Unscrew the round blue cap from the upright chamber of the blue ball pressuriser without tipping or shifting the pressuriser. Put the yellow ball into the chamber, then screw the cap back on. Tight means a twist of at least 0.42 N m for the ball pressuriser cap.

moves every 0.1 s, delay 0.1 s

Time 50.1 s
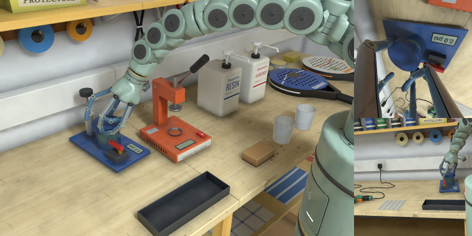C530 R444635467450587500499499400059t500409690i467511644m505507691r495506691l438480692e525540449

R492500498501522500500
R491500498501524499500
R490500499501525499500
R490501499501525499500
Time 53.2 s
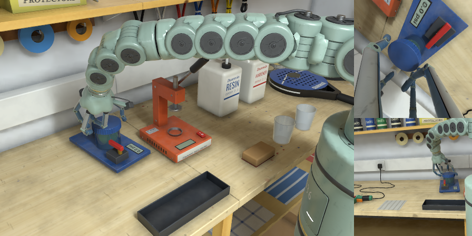C530 R435636472474587543414500449079t500398690i467511644m510514691r489515691l438480692e504551426

hold
R501500498500493500500
R503500495500484500500
R508500492500474500500e521476513
R511500492499468500500e528478519
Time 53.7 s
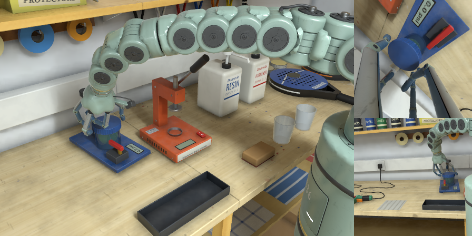C530 R436636470468586539423500436079t500398690i467511644m510514691r489515691l438480692e509544429

R516501496499465499500e529483524
R515499499499465500500e530490529
R514500501499465500500e531502537
R513500502499466500500e531511542
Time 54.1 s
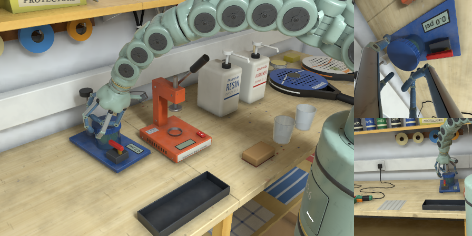C530 R440636467455586523457501410079t500398690i467511644m510514691r489515691l438480692e517539435

R510500500498470500500e528516541
R507499502498476500500
R505499502498484501500
hold
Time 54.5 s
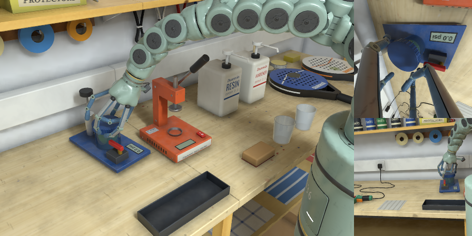C530 R444635467451587503497502400079t500398690i467511644m510514691r489515691l438480692e528543450

R499499500
hold
hold
hold
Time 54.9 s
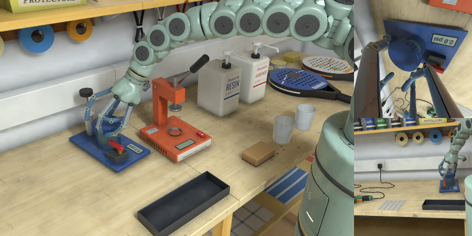C530 R445635467450587499503500400079t500398690i467511644m510514691r489515691l438480692e530546453

hold
hold
R500500498
hold
hold
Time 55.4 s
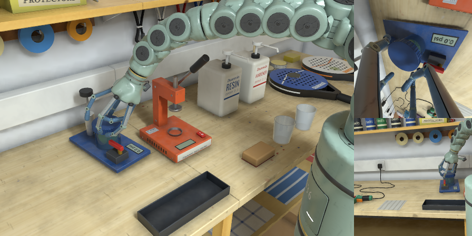C530 R445635467450586499503500400079t500398690i467511644m510514691r489515691l438480692e530546453

hold
Rt500514502m492489498r508488498
hold
Rt500514501m492489497r509488497
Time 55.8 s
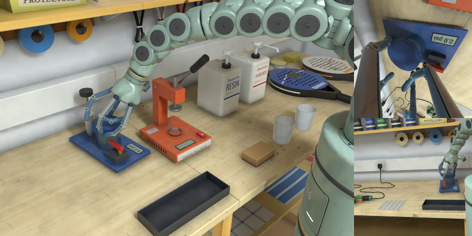C530 R445635467450586499503500400065t500405691i467511644m506509690r494509691l438480692e530546453

Rt500516501m493491497r508488496
Rt500519502m490486494r511485493
Rt500525502m489485492r512484490
Rt500532504m488484491r512484491
Rt500534504
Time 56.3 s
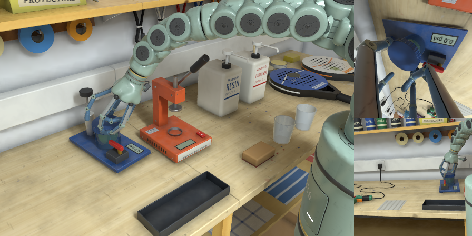C530 R445635467450586498503499400059t500408689i467511644m504506691r495507691l438480692e530546454

Rt500534504r512484491
R499500499
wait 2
R498501498501504500500
R495501498501510499500
R492501497501518499500
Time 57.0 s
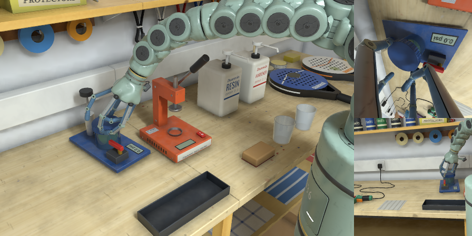C530 R445635467450586499500499400059t500409689i467511644m504506691r495507691l438480692e530546453

R490501498501523500500
R489500499501525500500
R489501499501526499500
R489501499501526499500
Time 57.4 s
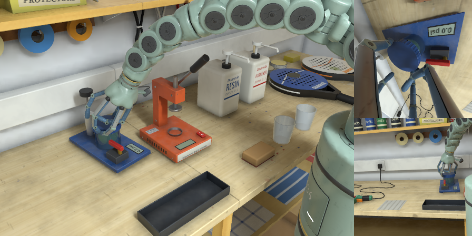C530 R442635467452587513471499404059t500409689i467511644m505506691r495507692l438480692e521539441

R490501500501525499500
R490502502502525499500
R490501503502525500500
R491501503501522500500
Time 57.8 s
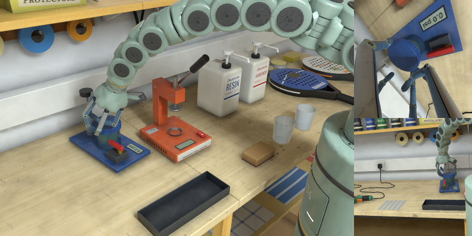C530 R438636468461587529439499421059t500409689i467511644m504506691r495507691l438480692e512540432

R493501503501517500500
R495502503502513500500
R496501503502512501500
R496501503501510500500
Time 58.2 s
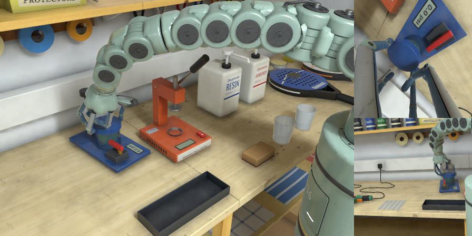C530 R436636470470587539421500439059t500409689i467511644m504506691r495507691l438480692e507547428

R497501503501508500500
R498501502501505500500
hold
hold
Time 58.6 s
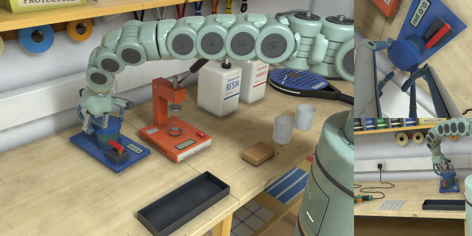C530 R435636471474587542414500449059t500409689i467511644m504506691r495507691l438480692e504552427

hold
Rt500497501m505508499r494509500
Rt500500503r495507499
Rt500502503m505507499r495507499
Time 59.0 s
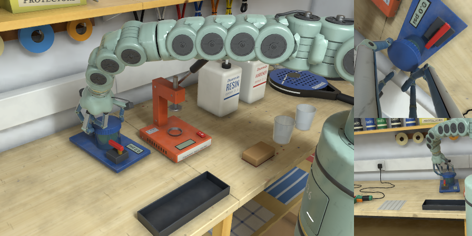C530 R435636471475587543414500449068t500407690i467511644m508510690r491512691l438480692e504552427

Rt500498501m505507500r497504500
Rt500492499m502502501r500500501
Rt500487496m500500501
Rt500488496m499498501
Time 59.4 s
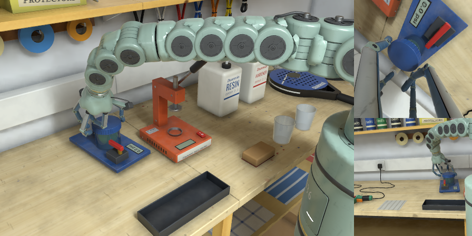C530 R435636471475587543414500449079t500401690i467511644m511516690r489515691l438480692e504552427

Rt500495499m499499501
Rt500502502
Rt500505503r500501500
Rt500504502
